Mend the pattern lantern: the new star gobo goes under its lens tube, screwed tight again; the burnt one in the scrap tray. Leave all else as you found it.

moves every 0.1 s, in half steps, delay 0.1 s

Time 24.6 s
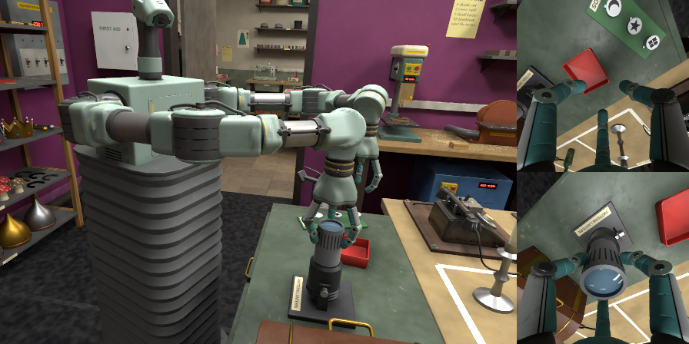C520 R545598413500600500597500524055t500466647i531518647m469518647e477538393 L578592478500600500531500595056t500536647i531482647m469482647e549543542

Rt500519492i476487490m525486489
Rt500527489i468482484m532481483
R497496501500474500500
R497496501500426500500t500525489
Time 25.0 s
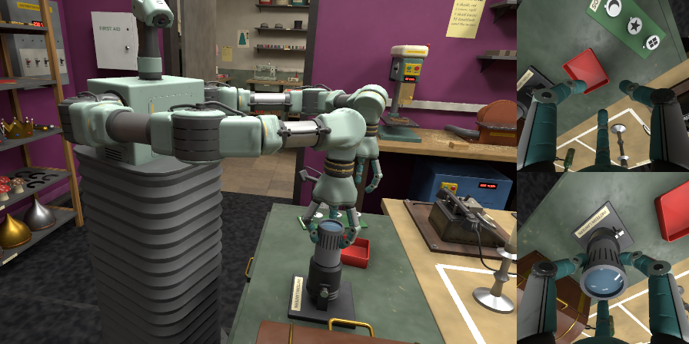C520 R545598413500600500597500523051t500468646i530517646m471517646e477538393 L578592478500600500531500595056t500536647i531482647m469482647e549543542

R497494501500382500500i469482484m531483484
R496494500501352498500
R496494500501342498500
R496494500500338500500
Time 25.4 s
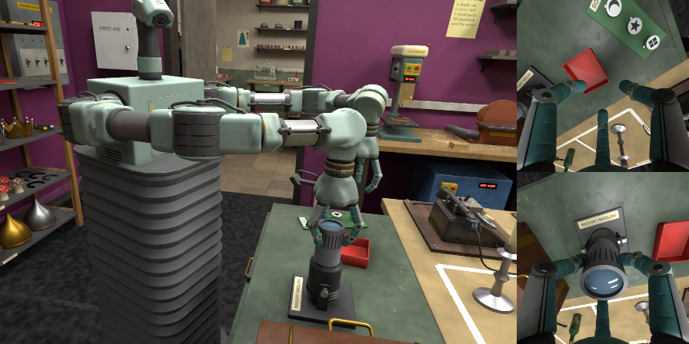C520 R545598413500600500568500573051t500468646i529517646m470517646e477536393 L578592478500600500531500595056t500536647i531482647m469482647e549543542

R497494503500338500500
R495494502500336500500
R495496502500336500500
R495496502500336500500
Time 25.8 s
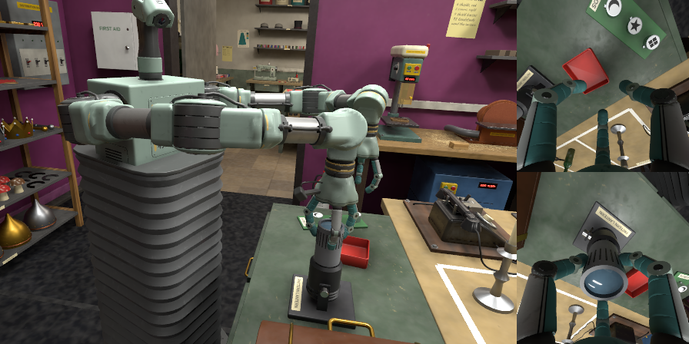C520 R546598413500600500498500600051t500468646i529517646m470516646e477534394 L578592478500600500531500595056t500536647i531482647m469482647e549543542

R495496502500338500500
R493496502500338500500
R493496502500338500500t500525490i470481484m532484484
R493496502500336500500
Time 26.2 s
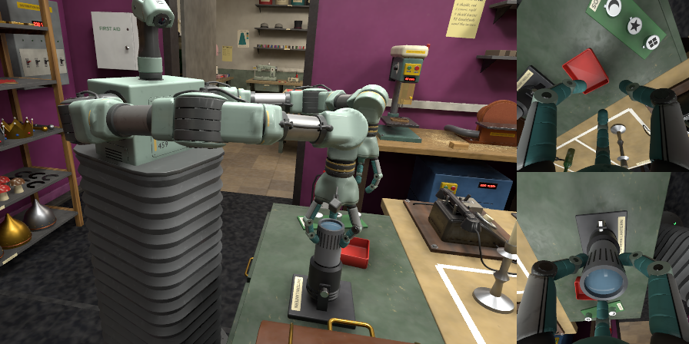C520 R546598413500600500415500553051t500468646i529517646m470516646e477531395 L578592478500600500531500595056t500536647i531482647m469482647e549543542

R493496502500336500500
R491496501500336500500
R492496499500338500500
R492496499500338500500
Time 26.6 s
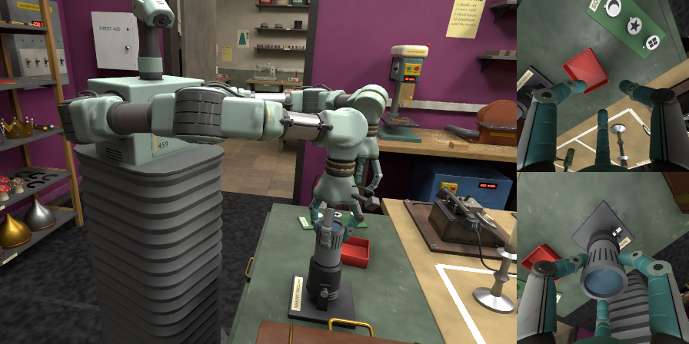C520 R546598413500600500405500468051t500468646i530517646m471517646e477530395 L578592478500600500531500595056t500536647i531482647m469482647e549543542

R494496500500338500500
R494496498500338500500
R494496498500336500500
R494496498500336500500
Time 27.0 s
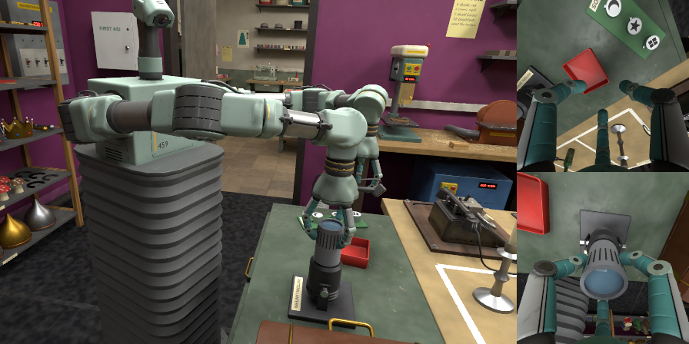C520 R546598413500600500464500407051t500468646i530517646m471517646e477528396 L578592478500600500531500595056t500536647i531482647m469482647e549543542

R494496498500362500500t500513496i483490494m517492494
R494496498500410500500t500501500i500500501m501500500
R496496499500456500500t500499500i501501500m499501500
R496496499500484500500t500498500i502501500m498501500
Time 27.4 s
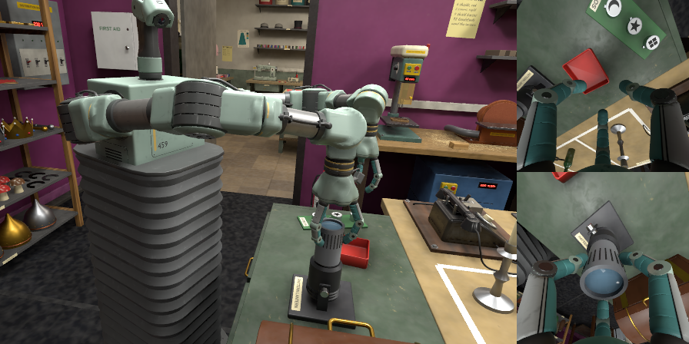C520 R545598413500600500532500405054t500466647i531517647m470517647e477528396 L578592478500600500531500595056t500536647i531482647m469482647e549543542

Rt500497500i503501500m497502500
Rt500494500i504503500m496503500
Rt500494500i503502500
Rt500496500
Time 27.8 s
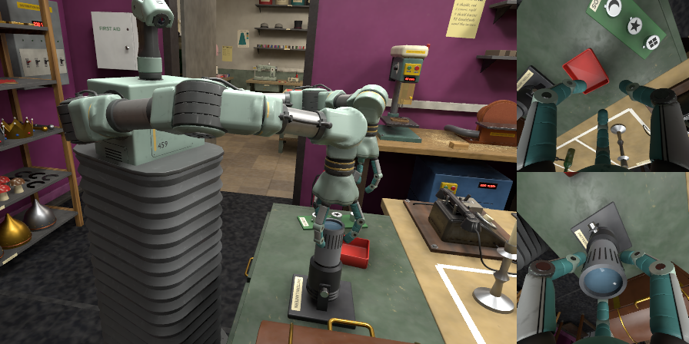C520 R546598413500600500536500407062t500461647i534519647m466520647e477528396 L578592478500600500531500595056t500536647i531482647m469482647e549543542

R496498500500508500500t500499500
R496498500500548500500m499500500
R496498500500596500500
R496498500501636498500
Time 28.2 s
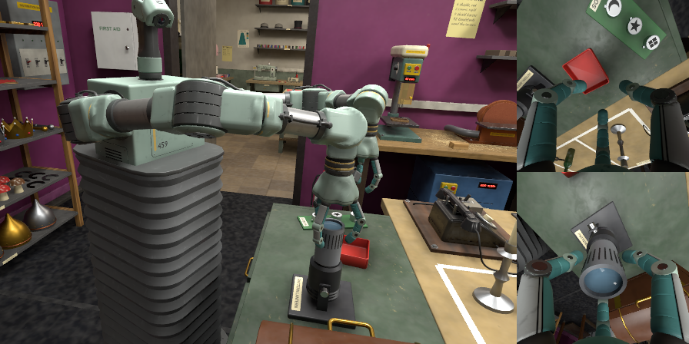C520 R546598413500600500531500405066t500459647i535520647m465521647e477528396 L578592478500600500531500595056t500536647i531482647m469482647e549543542

R496498500499656497500
R494498498498662499500e504516501
R494498498500662500500
R494498500500662500500
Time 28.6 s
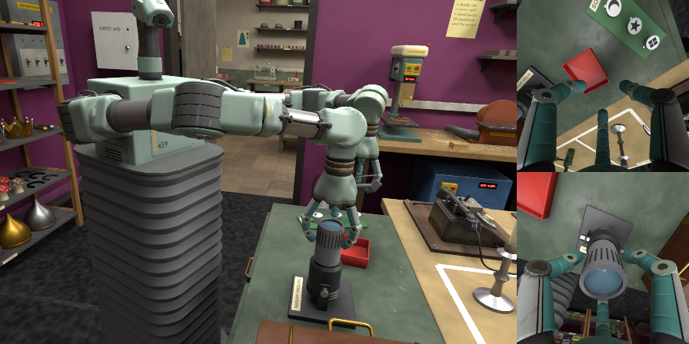C520 R545598413500600499447499415066t500459647i535520647m465520647e477529396 L578592478500600500531500595056t500536647i531482647m469482647e549543542

R496498500501662498500
R496498500500664500500
R496498500500664500500
R496496500500664500500
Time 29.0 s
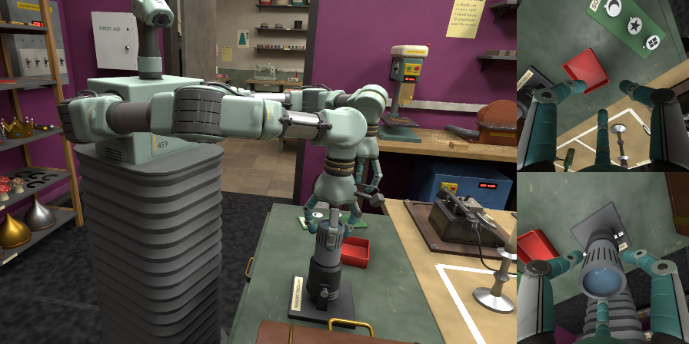C520 R545598413500600500401500487066t500459647i535520647m465520647e477530395 L578592478500600500531500595056t500536647i531482647m469482647e549543542

R496498500500662500500
R496496499498662499500
R496498500500662500500
R496496499500664500500e506522502
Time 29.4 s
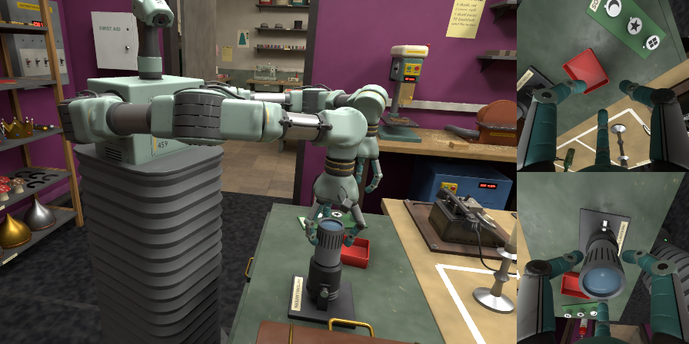C520 R545598413499600500427500568066t500459647i535520647m465520647e477532395 L578592478500600500531500595056t500536647i531482647m469482647e549543542

R496498500500664500500
R496498499500664500500
R496498500500662500500
R496498499500662500500
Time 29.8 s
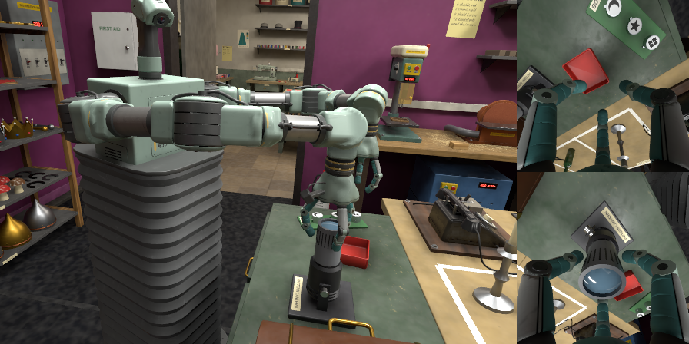C520 R545598413499600500496500600066t500459647i535520647m465520647e477534394 L578592478500600500531500595056t500536647i531482647m469482647e549543542

R496498500500662500500t500504500i496498500m504498500
R496498499500664500500t500505500i495498500
R496496500500656500500t500505500i495498500m504497500
R494496500500614500500t500505500i495497500m504497500
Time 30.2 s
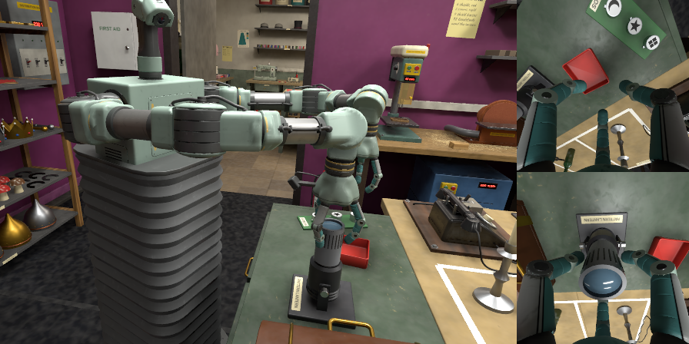C520 R546598413500600501581500558059t500463647i532519647m468519647e477537394 L578592478500600500531500595056t500536647i531482647m469482647e549543542

R494498500500566500500t500505500i495497500m504497500
Rt500501500i499499500m501499500
Rt500510497i487493496m513493496
Rt500519493i475487489m524486489
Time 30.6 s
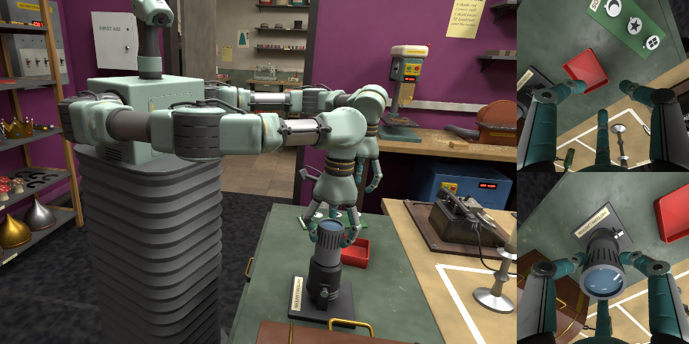C520 R545598413500600501597500523055t500465647i531517647m469518647e477537393 L578592478500600500531500595056t500536647i531482647m469482647e549543542

Rt500526489i468482482m532481483
R496496499498474499500i468483483
R496496499498426499500t500524490
R496496499500380500500
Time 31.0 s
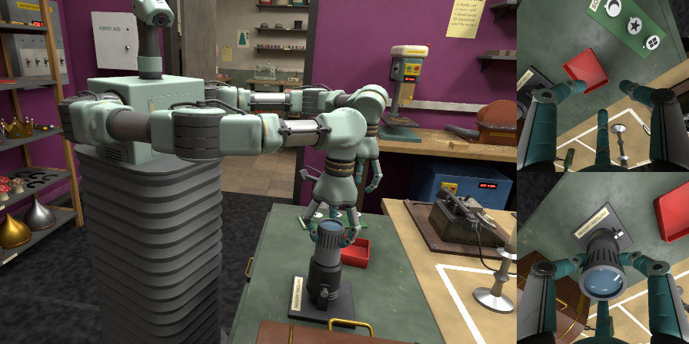C520 R545598413500600500596500528051t500467646i529516646m470517646e477537393 L578592478500600500531500595056t500536647i531482647m469482647e549543542

R496496499500352500500
R498496499500342500500
R497496501501340498500
R497496501500338500500
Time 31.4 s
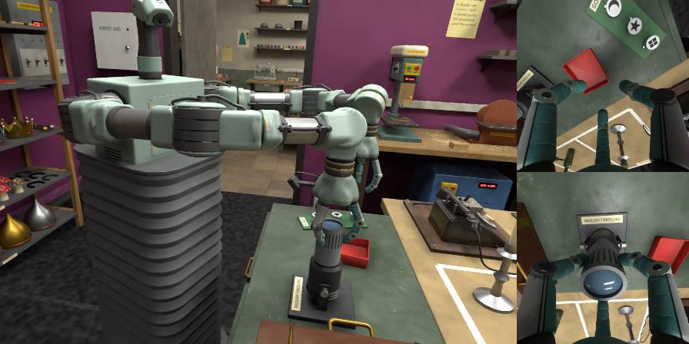C520 R545598413499600500550500587051t500467646i529517646m470517646e477535394 L578592478500600500531500595056t500536647i531482647m469482647e549543542

R496496500500338500500
R497496501500336500500
R496496500500336500500
R495496502500336500500
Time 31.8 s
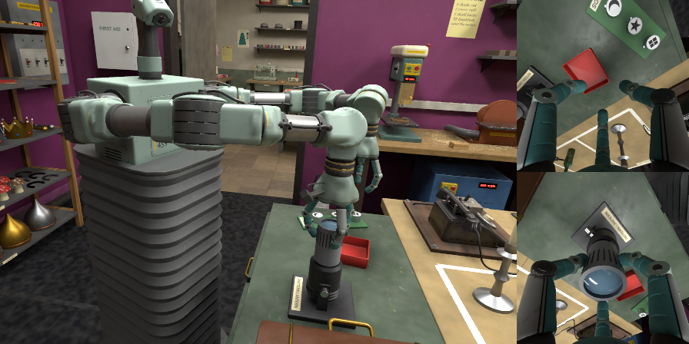C520 R546598413500600500466500594051t500467646i529517646m470517646e477532395 L578592478500600500531500595056t500536647i531482647m469482647e549543542

R495496502500336500500
R495496502500338500500
R495496502500338500500i469484484
R495496502500338500500
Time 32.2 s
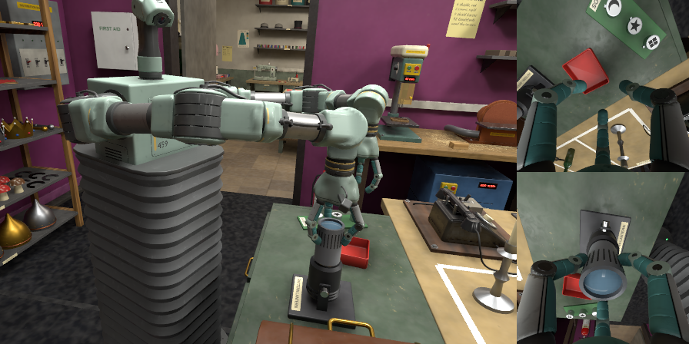C520 R546598413500600500406500533051t500467646i529516646m470517646e477530395 L578592478500600500531500595056t500536647i531482647m469482647e549543542

R493496502500336500500
R493496502500336500500
R493496502500336500500
R493496502500338500500
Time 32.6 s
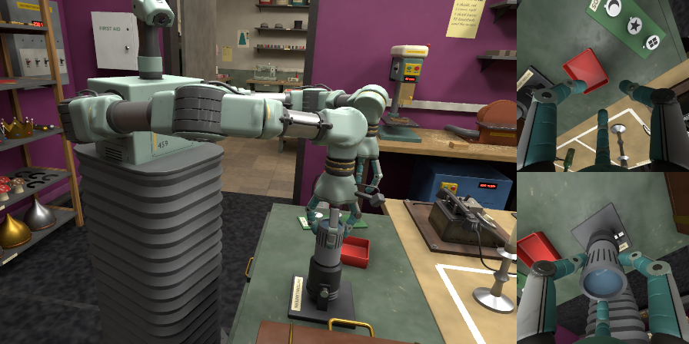C520 R546598413500600500415500448051t500467646i529516646m470517646e477529395 L578592478500600500531500595056t500536647i531482647m469482647e549543542

R493496502500338500500
R492496499500338500500
R492496499500336500500
R492496499500362500500t500512496i483492494m517490494
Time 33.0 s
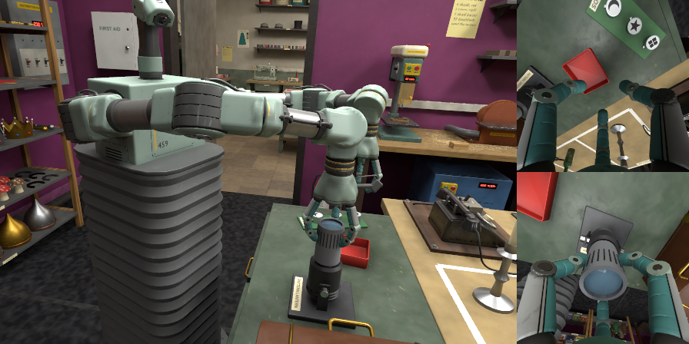C520 R546598413500600500485500401051t500467646i529517646m470517646e477527396 L578592478500600500531500595056t500536647i531482647m469482647e549543542

R494496500500408500500t500501500i499500500m500500501
Rt500498500i501501500m499501500
R494498498t500497500i502501500m498501500
Rt500497500i502501500m497501500
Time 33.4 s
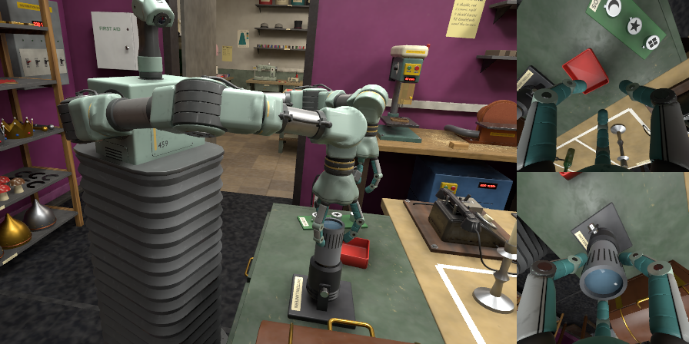C520 R546597413500600500535500406056t500465646i531518647m468518647e477527396 L578592478500600500531500595056t500536647i531482647m469482647e549543542

Rt500495500i504502500m496502500
Ri504503500
Ri503502500
hold
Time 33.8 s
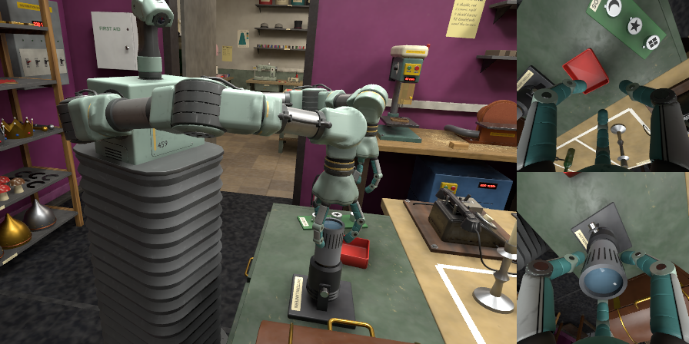C520 R545598413500600500536500407064t500460646i535520647m465520647e477527396 L578592478500600500531500595056t500536647i531482647m469482647e549543542

Rt500499500
R496496500500526500500
R496496500500572500500e505514504
R496496500500618500500
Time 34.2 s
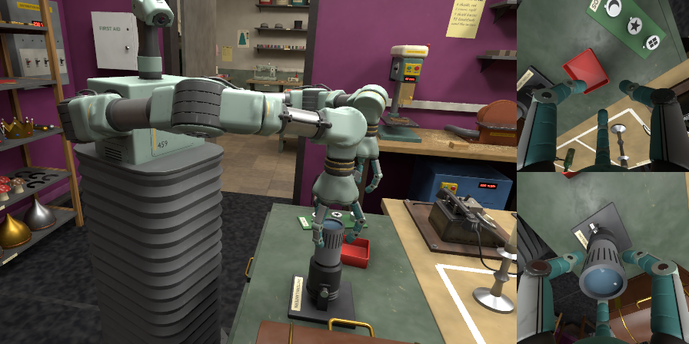C520 R546597413500600500525500403066t500459646i535521647m464520647e477527396 L578592478500600500531500595056t500536647i531482647m469482647e549543542

R496498500500648500500
R494498498500658500500
R496498499500662500500
R496496499500662500500
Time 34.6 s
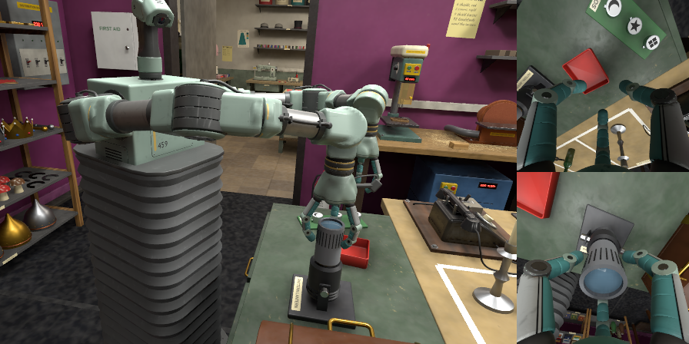C520 R546597413500600500447500415066t500459646i535521647m464520647e477529395 L578592478500600500531500595056t500536647i531482647m469482647e549543542

R496496500500664500500
R496496500500664500500
R496498500500664500500
R496498500500662500500
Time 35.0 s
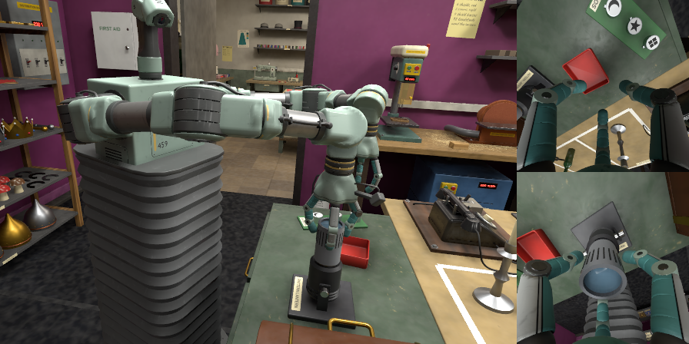C520 R546597413500600500401500487066t500459646i535521647m464520647e477530395 L578592478500600500531500595056t500536647i531482647m469482647e549543542

R496498500500662500500
R494498500500662500500
R494498498500664500500
R496496500500664500500e504522501
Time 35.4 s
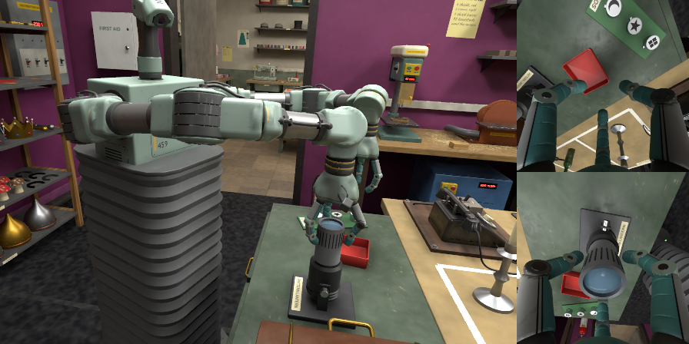C520 R545597413500600500420500560066t500459646i535521647m464520647e477531395 L578592478500600500531500595056t500536647i531482647m469482647e549543542

R496496499500664500500
R496496500500662500500
R496498499500662500500
R496498500500662500500
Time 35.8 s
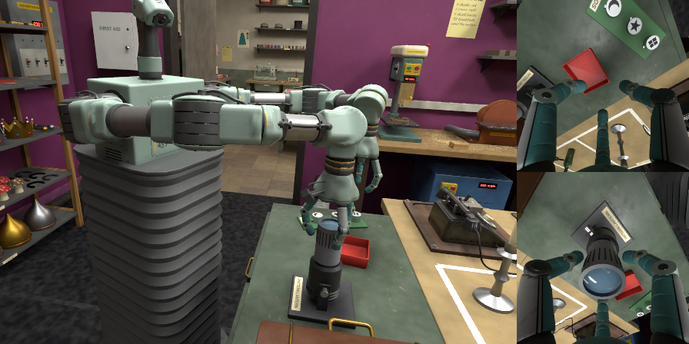C520 R545597413500600500506500600066t500459646i535521647m464520647e477534394 L578592478500600500531500595056t500536647i531482647m469482647e549543542

R496498500500664500500
R496498500500664500500t500504500i496497500m504498500
R496498500500664500500
R496498499500636500500t500504500i496497500m504498500
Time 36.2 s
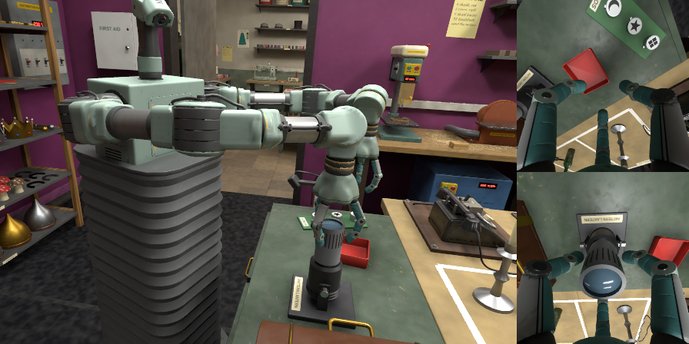C520 R546597413500600500581500558061t500462646i533519647m467519647e477536394 L578592478500600500531500595056t500536647i531482647m469482647e549543542

R496496499501590498500t500504500i495497500m504497500
Rt500504500i495498500m504497500
Rt500504500i499500500m504497500
Rt500504499i492496498m507496498
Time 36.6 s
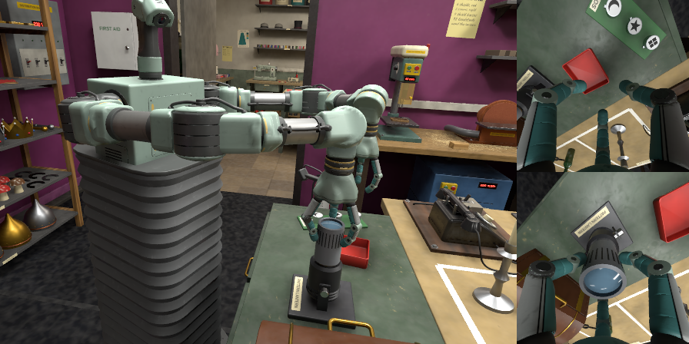C520 R546597413500600500597500523055t500465647i531517647m469518647e477537393 L578592478500600500531500595056t500536647i531482647m469482647e549543542

Rt500514495i480489492m519489492
R496498500500492500500t500523491i469483484m529483485
R496498500500450500500t500524490i468483483m531482484
R496496500500404500500
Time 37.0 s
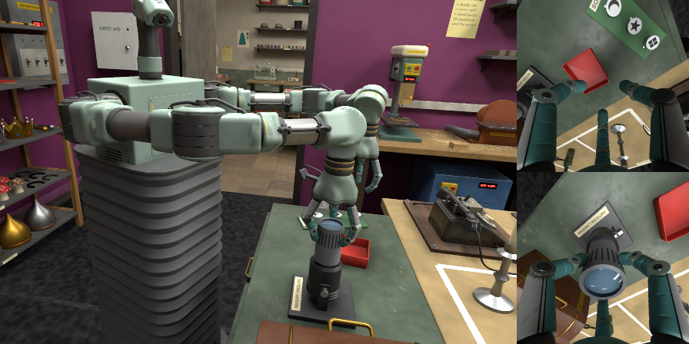C520 R546597413500600500596500528051t500467646i529516646m471517646e477537393 L578592478500600500531500595056t500536647i531482647m469482647e549543542

R496496500500364500500t500523491i469483484
R496496500500346500500
R496496500500340500500
R496496500500338500500
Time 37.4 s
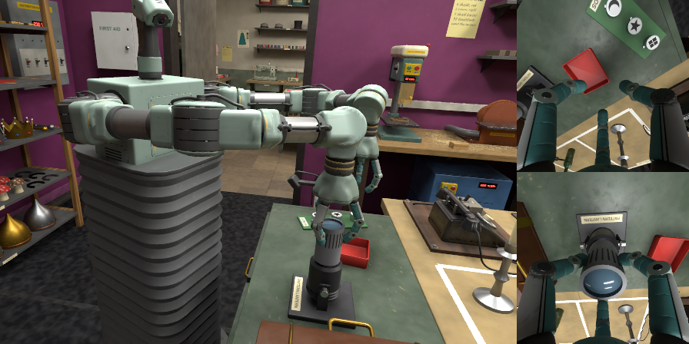C520 R546597413500600500550500586051t500467646i529516646m471517646e477534394 L578592478500600500531500595056t500536647i531482647m469482647e549543542

R496496500500336500500
R496496500500336500500
R496496500500336500500
R496496500500336500500
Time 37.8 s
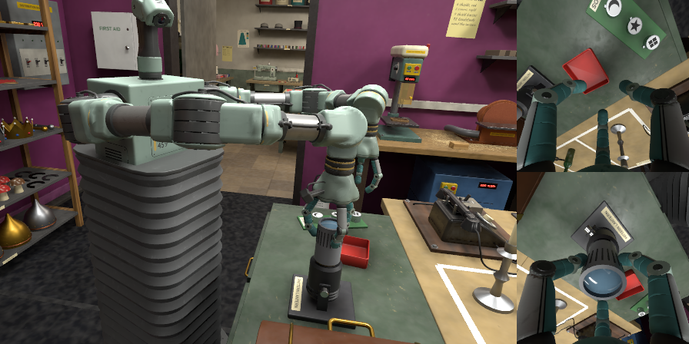C520 R546597413500600500465500594051t500467646i529516646m471517646e477532394 L578592478500600500531500595056t500536647i531482647m469482647e549543542

R496496500500336500500
R496496500500336500500
R496496500500338500500
R496496500500338500500
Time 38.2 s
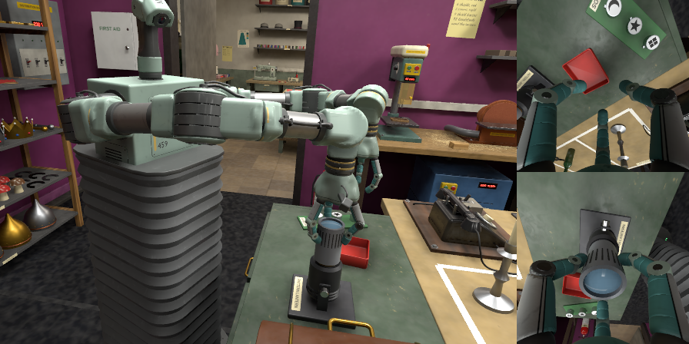C520 R546597413499600500405499532051t500467646i529516646m471517646e477530395 L578592478500600500531500595056t500536647i531482647m469482647e549543542

R496496500500338500500
R493496502500336500500
R494496500500336500500
R494496500500336500500
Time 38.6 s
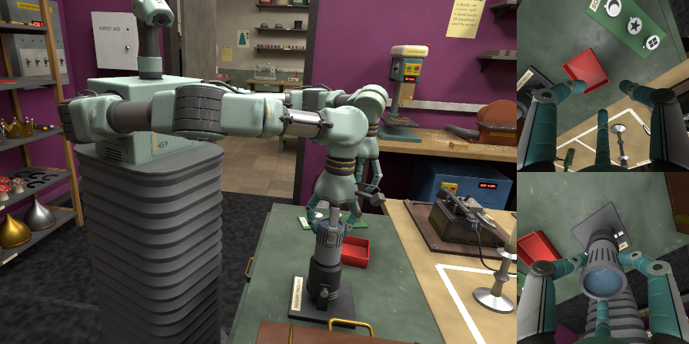C520 R546597413500600500415499448051t500467646i529516646m471517646e477529396 L578592478500600500531500595056t500536647i531482647m469482647e549543542

R494496500500338500500
R494496500500338500500
R494494500500336500500
R494492500500344500500
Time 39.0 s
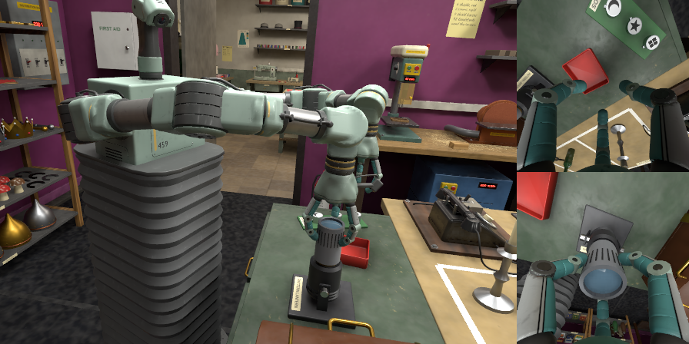C520 R546597413500600500486500401051t500467646i529516646m471517646e477527396 L578592478500600500531500595056t500536647i531482647m469482647e549543542

R494490500500386500500
R494488500500434500500
hold
hold
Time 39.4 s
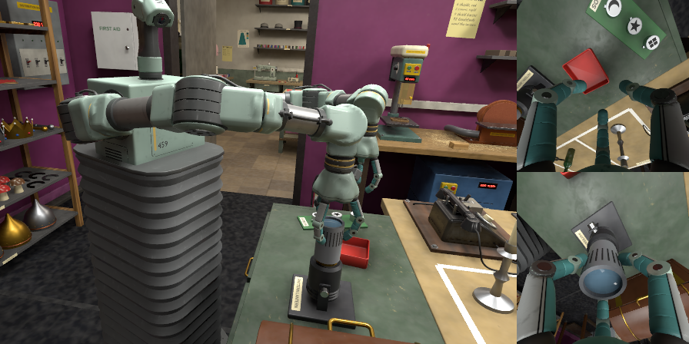C520 R545596413500600499535500406051t500467646i529516646m471517646e477526396 L578592478500600500531500595056t500536647i531482647m469482647e549543542

hold
hold
R496494500m531484484
R496490500 Lt500499500i499501500m501501500
R496480500 L493496495t500495499i494503498m506503498
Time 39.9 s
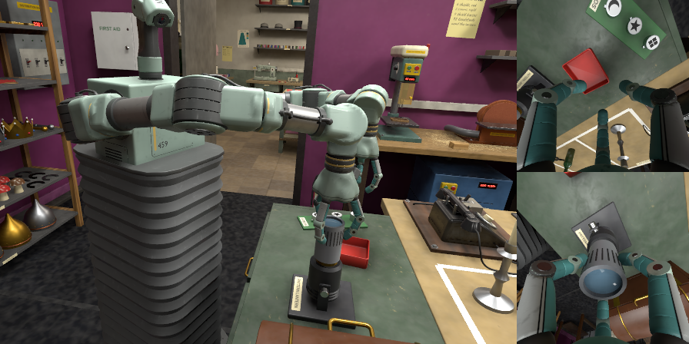C520 R545596413500600499536500407051t500467646i529516646m471517646e477526396 L578592478500600500531500595055t500536647i531482647m469482647e549543542

R494468498 L490498488t500499500i499501500m501501500
R492456493 L480500469t500499500
R489450485 L468502445
R477450465 L454504418
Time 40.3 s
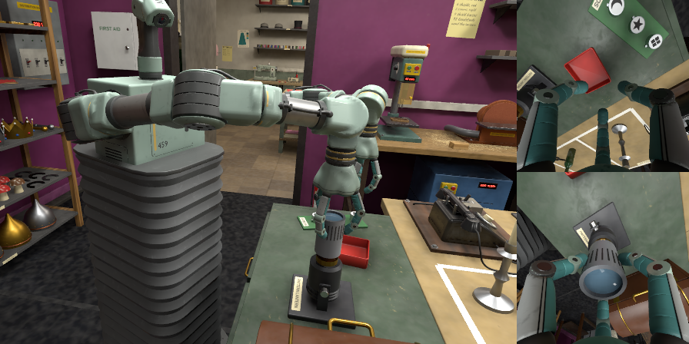C520 R545590412500600499536500407051t500467646i529516646m471517646e476523397 L576593474500600500531500595051t500534647i529483647m471483647e549543539

R464456443501502498500 L443506397
R447464415501504498500 L436510381
R434472393500506500500 L433510374
R427476382500506500500 L431510373500502500500
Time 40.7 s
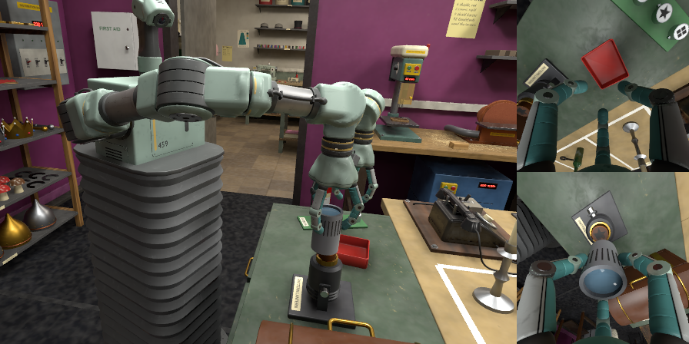C520 R539585401501600500534499406051t500467646i529516646m471517646e469518388 L567594457500600500531500595052t500534647i530483647m470483647e548544524

R426478380 L432510376
R426478380502504501500 L432510376
R425478377502506501500 L432510376
R425478377500506500500 L432510376
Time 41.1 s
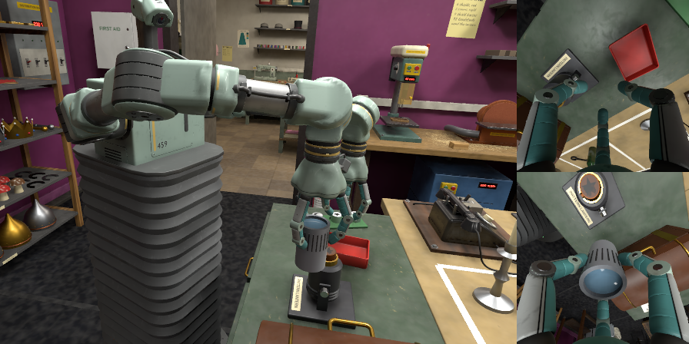C520 R528582382500600500532500405051t500467646i529516646m471517646e457516377 L557596437499600500532500595052t500534647i530483647m470483647e544545506

R427478378500506500500 L434508381
R429478383500506500500 L440508394
R430478386 L451506411
R438480399500504500500 L466504438
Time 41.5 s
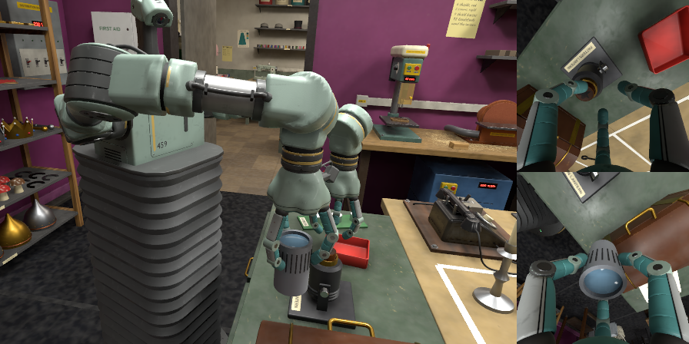C520 R517579362501600501529501404051t500467646i529516646m471517646e446515370 L548598418499600501532500595052t500534647i530483647m470483647e536546488

R447484415497504501500 L479500464
R464486443 L488498487
R476490467
Ri469484484m531483484
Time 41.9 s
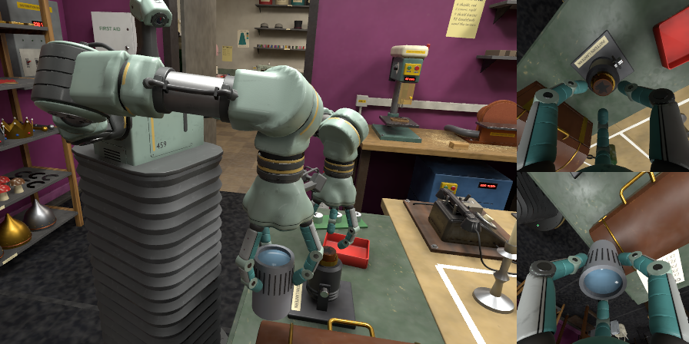C520 R510577351500600500527500404051t500467646i529516646m471517646e441515367 L545599413500600500532500595052t500534647i530483647m470483647e532545483

hold
R497496501 L499498504
hold
hold
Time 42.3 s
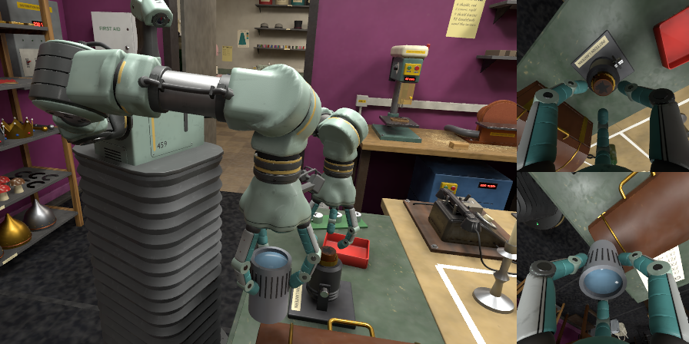C520 R510577349500600500527500404051t500467646i529516646m471517646e440515367 L545599413500600500532500595052t500534647i530483647m470483647e532546483

hold
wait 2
R501494509 L500496506
L499496508
R501494509
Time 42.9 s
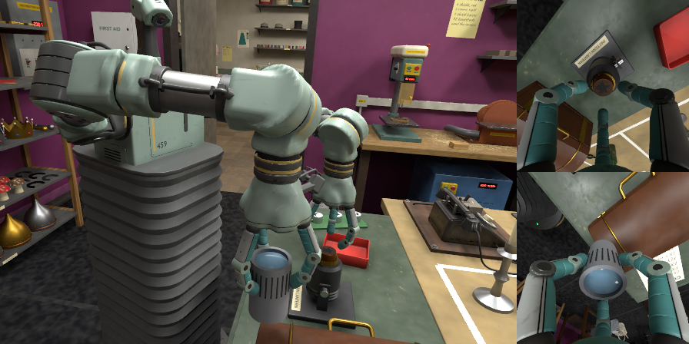C520 R510577350500600500527500404051t500467646i529516646m471517646e440515367 L545599413500600500532500595052t500534647i530483647m470483647e532546483

hold
hold
hold
R499496504 L499502504
L499508502
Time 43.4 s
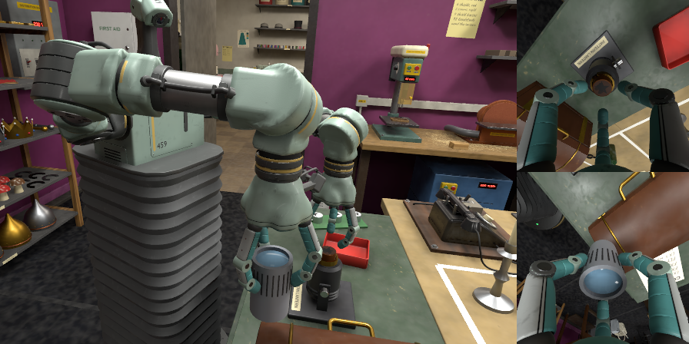C520 R510577350500600500527500404051t500467646i529516646m471517646e441515367 L545599414500600500532500595052t500534647i530483647m470483647e533546483

L500520500
L502532501
L502540501
L501540503t500497500i497502500m503502500
